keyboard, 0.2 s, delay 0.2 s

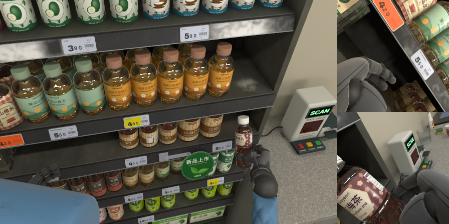R 290 825 624, -46 52 72, 87 11 47, 47, tips 18 13 124, 26 77 125, 6 77 124, -15 77 121. L -308 753 454, 82 -9 57, 57 0 -82, 82, tips 17 3 124, 28 -96 124, 6 -96 125, -17 -96 121. Camera 858, 1 71 70, 100 -2 0

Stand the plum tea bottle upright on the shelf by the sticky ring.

R> d2 w1 e1 x15
